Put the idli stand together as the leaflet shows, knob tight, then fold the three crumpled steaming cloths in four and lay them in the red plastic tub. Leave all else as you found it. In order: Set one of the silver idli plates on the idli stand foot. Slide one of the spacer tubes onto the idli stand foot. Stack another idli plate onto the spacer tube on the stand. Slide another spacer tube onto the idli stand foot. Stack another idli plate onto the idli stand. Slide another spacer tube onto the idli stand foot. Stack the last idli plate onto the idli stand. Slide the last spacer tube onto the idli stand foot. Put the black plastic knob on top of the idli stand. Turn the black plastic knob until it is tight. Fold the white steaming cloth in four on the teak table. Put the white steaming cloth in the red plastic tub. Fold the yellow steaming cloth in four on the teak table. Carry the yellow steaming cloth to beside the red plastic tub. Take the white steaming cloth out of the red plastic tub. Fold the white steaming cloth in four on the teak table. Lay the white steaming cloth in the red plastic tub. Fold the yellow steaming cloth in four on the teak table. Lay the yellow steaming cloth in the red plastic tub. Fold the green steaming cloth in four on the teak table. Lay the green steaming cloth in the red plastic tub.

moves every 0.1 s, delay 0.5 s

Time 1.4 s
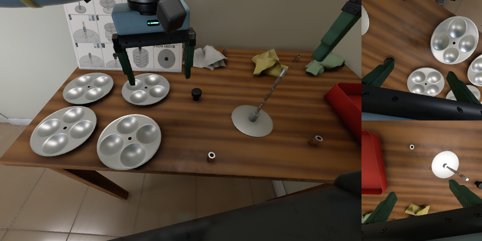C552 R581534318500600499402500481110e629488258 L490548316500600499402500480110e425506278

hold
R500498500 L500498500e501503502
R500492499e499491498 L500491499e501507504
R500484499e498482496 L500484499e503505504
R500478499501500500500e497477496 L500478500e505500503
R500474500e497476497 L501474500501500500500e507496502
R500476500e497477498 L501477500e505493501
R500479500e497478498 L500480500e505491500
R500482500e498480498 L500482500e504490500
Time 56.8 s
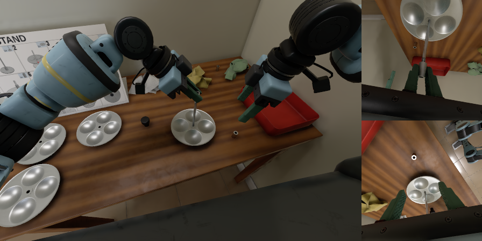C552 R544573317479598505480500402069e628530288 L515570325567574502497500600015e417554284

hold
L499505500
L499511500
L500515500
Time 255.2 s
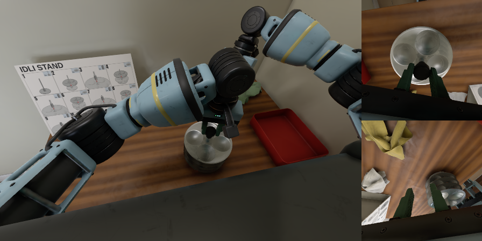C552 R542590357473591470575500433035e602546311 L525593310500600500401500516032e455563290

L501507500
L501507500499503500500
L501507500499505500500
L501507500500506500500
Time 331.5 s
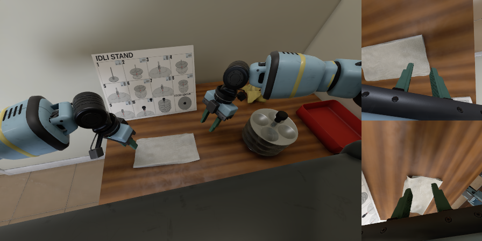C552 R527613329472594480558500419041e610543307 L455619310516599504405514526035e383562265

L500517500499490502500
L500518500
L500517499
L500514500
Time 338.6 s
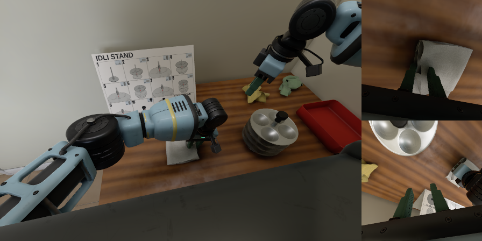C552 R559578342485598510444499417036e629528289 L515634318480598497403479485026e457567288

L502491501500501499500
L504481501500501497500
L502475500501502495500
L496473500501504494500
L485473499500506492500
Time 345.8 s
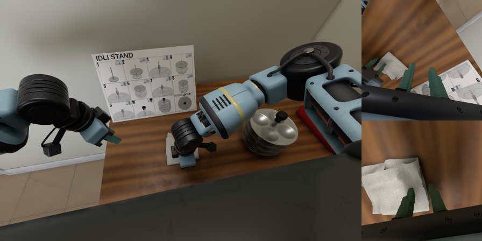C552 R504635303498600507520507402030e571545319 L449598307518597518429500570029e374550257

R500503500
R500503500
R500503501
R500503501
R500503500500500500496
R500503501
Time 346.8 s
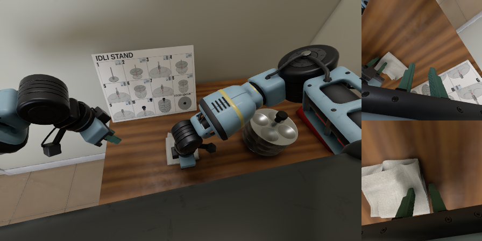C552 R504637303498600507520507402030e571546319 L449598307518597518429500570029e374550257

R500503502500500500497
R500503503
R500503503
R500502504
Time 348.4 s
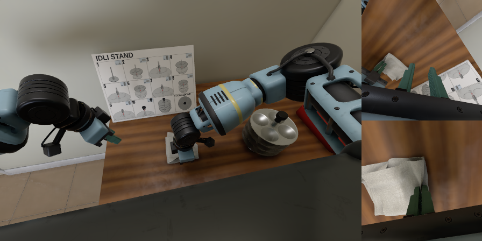C552 R503633307500600503520503402003e572544319 L449598307518597518429500570029e374550257

R500477514e504484499
R500477513e504484499
R501477511500501500500e506486498
R503476509500502500500
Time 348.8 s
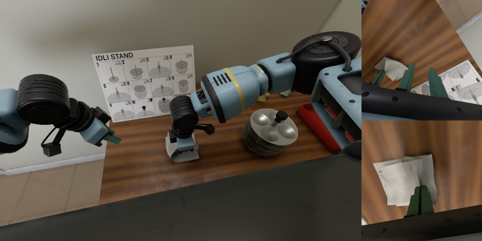C552 R503623312501600500520500402002e574538319 L449598307518597518429500570029e374550257

R503475509500502500500
R504476508500502500500
R504475507500502500500
R504474506500502500500
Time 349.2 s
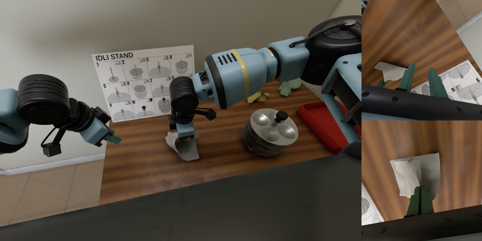C552 R503613318501600500519500402002e576532319 L449598307518597518429500570029e374550257

R504477505500502500500
R504480505500502500500e505488497
R504485503e504489497
R503489502500501500500
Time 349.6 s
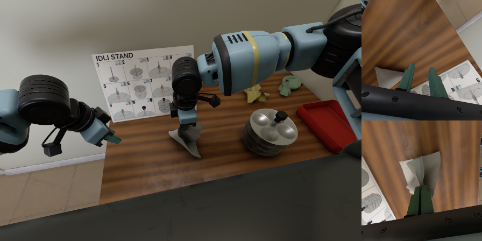C552 R505601322500600500517500401002e580526317 L449598307518597518429500570029e374550257

R501493501500501500500
hold
hold
hold
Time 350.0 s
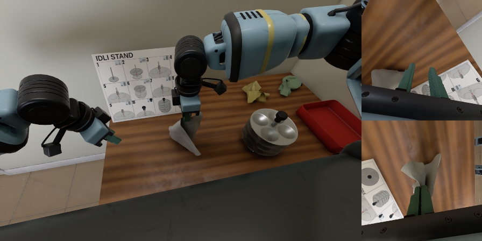C552 R507592324500600500514500401002e582521316 L449598307518597518429500570029e374550257

hold
hold
hold
hold
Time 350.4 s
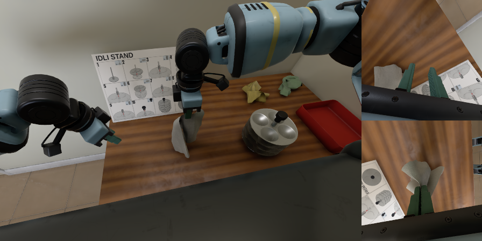C552 R507591324500600500513500401002e583521316 L449598307518597518429500570029e374550257

hold
hold
hold
hold
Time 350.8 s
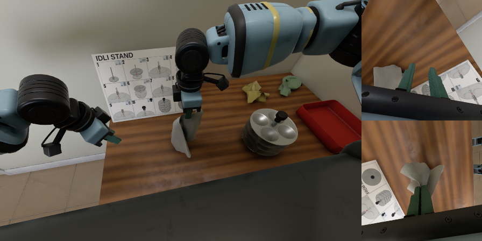C552 R507591324500600500513500401002e583521316 L449598307518597518429500570029e374550257

hold
hold
hold
hold
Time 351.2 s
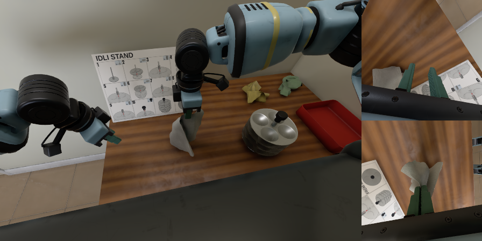C552 R507591324500600500513500401002e583521316 L449598307518597518429500570029e374550257

hold
hold
R501498500500502500500 L502500499501503499500
R502495500500504500500 L503500499501506498500
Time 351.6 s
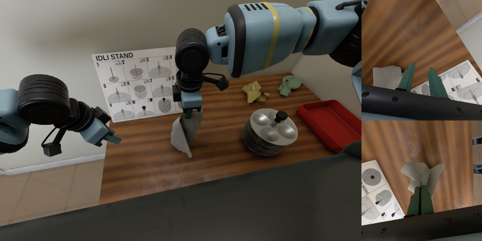C552 R507591324500600500513500401002e583521316 L449598307518597518429500570029e374550257

R503491499500505500500 L503500498501509497500
R504490499500506500500 L504500497501510496500
R504489500500507500500 L505500497502511495500
R504489500500508500500 L506501497502512495500
R504489499500508500500 L506501497501513495500
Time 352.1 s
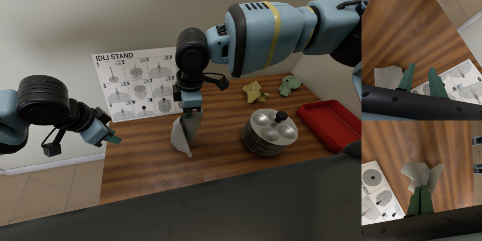C552 R507590324500600500510500401002e583520316 L450598307520596518432500573029e373550257

R504490499500508500500 L505500497501512495500
R504492500500508500500 L505500497502512495500
R504493500500508500500 L505500497502512495500
R503494500500509500500 L505500497501511496500
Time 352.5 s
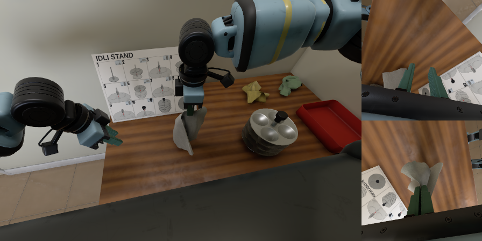C552 R509585324500600500499500400002e585518314 L452598305530594516446503584029e372552254

R502495500500510500500e502492497 L504500497501509497500
R502496499500511500500e502492497 L504500497501507497500
R503496499500513500500 L504500497501506498500
R503497500499514500500 L504501497501506498500
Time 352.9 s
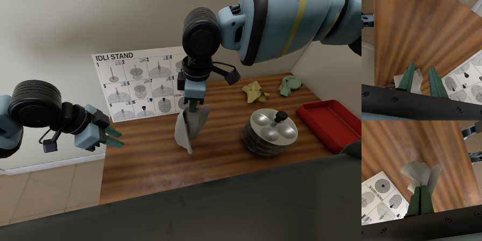C552 R511581324500600500487500401002e587516313 L454598304540591512463504593029e371553252

R503496501500513500500 L504500498501506498500
R502497500500513500500 L504500498501506498500
R502497499500513500500 L504500497501506497500
R503497500500513500500 L504501497500505498500
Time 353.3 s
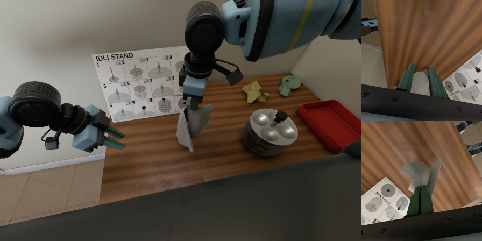C552 R512579323500600500470500405002e588513312 L456598303545589508474504597029e371554251

R503497500500513500500 L504501497500505498500
R502497500500513500500 L504500497501506498500
R502497500500513500500 L503500497501506498500
R502497499499513500500e500493497 L504500497501506498500
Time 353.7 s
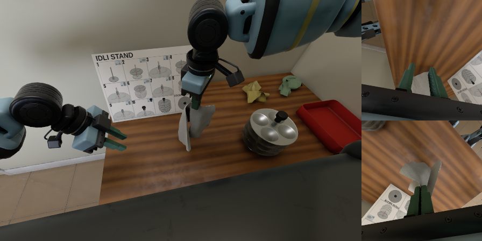C552 R513578323500600500452500413002e589512312 L458598302548587505484503599029e371555251

R502497499499513500500 L504500497501506498500e500499501
R502497500500514500500 L504500497501506498500
R502497500500514500500 L503500498501505497500
R503499500500513500500 L504501497500505497500
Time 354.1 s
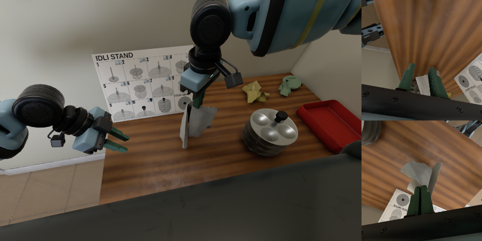C552 R514576323500600500435500424002e590511311 L460598300551586502492502600029e371556251

R503498500500513500500 L503500497500506498500
R502497500500513500500 L504500497501506498500
R502497500500513500500 L504501498501505498500
R502498500500513500500 L503501497500505498500
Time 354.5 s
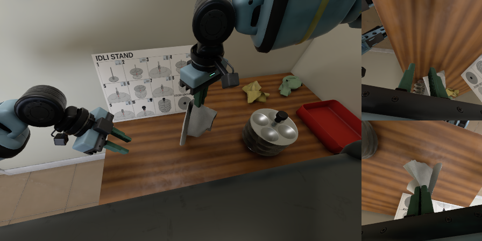C552 R515575323500600500420500440002e591508310 L461598299555584498501501600029e371557252

R502498500500512500500 L503500497500506498500
R501499500500507500500
hold
hold
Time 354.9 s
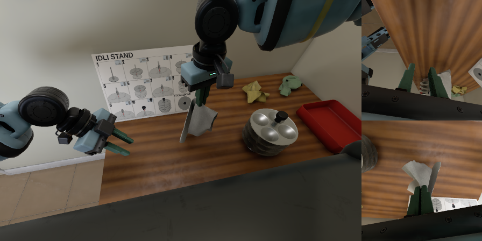C552 R516574323500600500410500457002e592507309 L463598298557582495510500600029e372558252

hold
R501499499500506500500 L502500499501502499500
R502498499500512500500 L503500498501505498500
R502498500500513500500 L503500497501506498500
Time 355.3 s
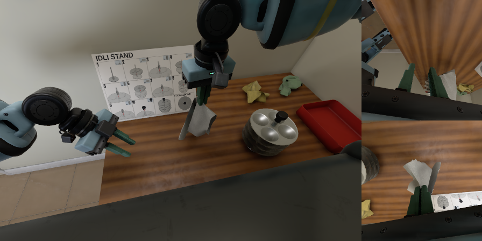C552 R517574323500600500405500468002e592507308 L464598297558581491515500599029e373559253

R502498500500513500500 L503500497501506498500
R501498500500513500500e501494497 L503501497501506498500
R501498500500513500500 L503501497500506498500
R502498500500513500500 L503500497500506498500
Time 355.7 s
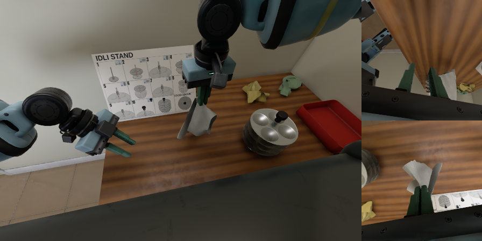C552 R517573323500600500403500476002e593506308 L464598297559580490519499598029e373559253

R502498500500514501500 L503500497501505497500
R502498500500514501500 L504500497501505497500
R502499500500513500500 L503500497501506498500
R501499500500513500500 L503500498501506498500
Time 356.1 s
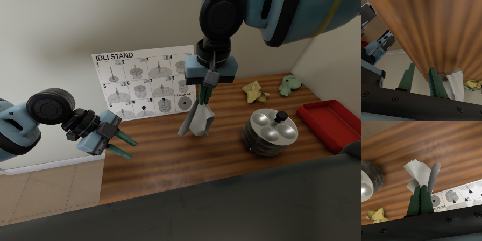C552 R518572323500600500400500496002e593505307 L466598295560578485527497596029e374560254

R501499500500513500500e500494497 L503500498501506498500
R501499500500513500500 L503500497500506498500
R501498499500513500500 L503500497500505498500
R501499500499513500500 L503501497501505498500
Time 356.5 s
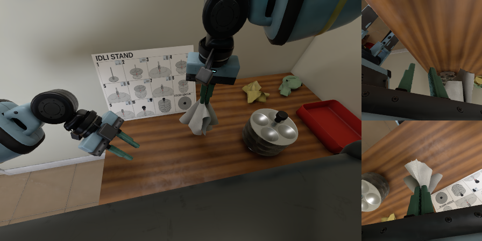C552 R519572323500600500401500517002e594504306 L467598294562576481535494593029e375562255

R502499500499513500500 L503500497501506498500
R502499500500513500500 L503500498501506498500
R501499500500514500500 L503500498501506498500
R501499500500514500500 L502500497501506498500e502499503
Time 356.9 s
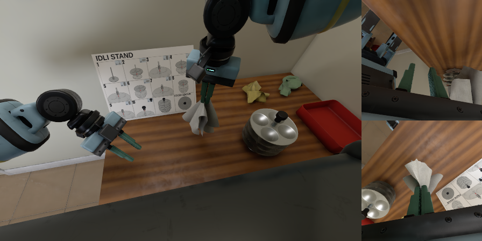C552 R519571323500600501407500536002e594502305 L468598293562574476543492590029e376563256

R500499500500513500500 L502500497501505498500
R500499500500513500500 L503500498501505497500
R501500500500513500500e499494497 L503501498500506498500
R501499500500513500500 L502500497500506498500
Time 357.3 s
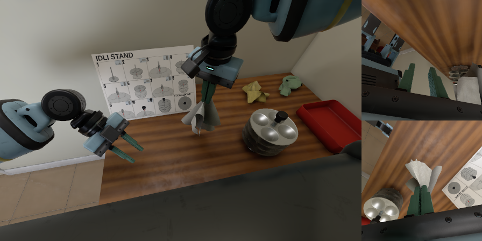C552 R520571323500600500416500555002e594501305 L470598292562573472551489585029e377564257

R500499500500513500500 L502500497501506498500
R500500500500513500500 L502501497501506498500
R500500500500513500500 L503500498501505498500
R500500500500512500500 L503500498500505498500
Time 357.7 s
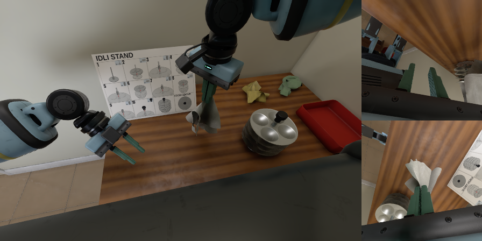C552 R520571323500600500429500570002e594499304 L471599291562571467558486581029e379565259

R500500500500510500500 L502500498500505498500
R500500500500508500500 L501500499501503499500
R500500500500506500500 L500500499501502499500
hold
